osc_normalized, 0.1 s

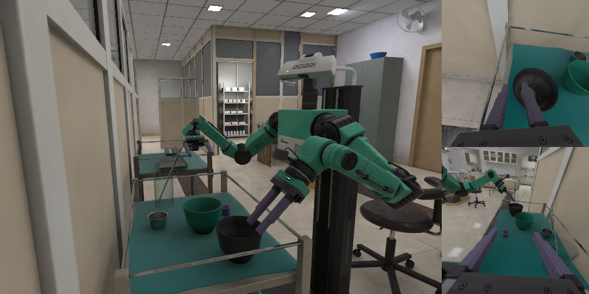R 496 -87 967, -1 95 -30, 100 1 0, 80. L 471 402 890, 71 1 -70, 16 -98 15, 28. Camera 703 896 1164, -28 -94 -17, -96 29 -1

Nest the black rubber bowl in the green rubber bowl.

[0.000, 0.000, 0.000, 0.000, 0.000, 0.000, -1.00, 0.024, 0.002, -0.051, 0.000, 0.000, 0.000, 0.30]
